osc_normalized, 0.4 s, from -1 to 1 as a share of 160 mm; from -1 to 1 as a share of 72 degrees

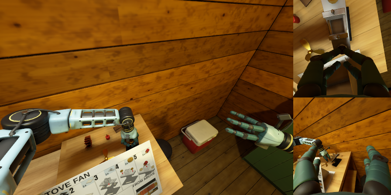R 437 -328 370, 60 80 -7, 73 -58 -37, 112, tips 19 -66 131, 19 66 131, -19 66 131, -19 -66 131. L 444 119 134, 0 0 -100, 8 -100 0, 5, tips 19 11 131, 19 -11 131, -19 -11 131, -19 11 131. Base. Camera 137 5 714, 78 5 -62, 7 -100 0

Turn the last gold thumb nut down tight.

[0.002, 0.000, -0.001, 0.000, 0.000, 0.000, -1.00, 0.000, 0.000, 0.000, 0.000, 0.000, 0.000, 0.000, 0.000, 0.000, 0.000, 0.000, 0.000, 0.042, 0.075, 0.009, -0.003, 0.002, -0.607, 0.89, 0.001, 0.007, 0.005, 0.000, 0.000, 0.000, 0.000, 0.000, 0.000, 0.000, 0.000, 0.000, 0.000, 0.000, 0.000]
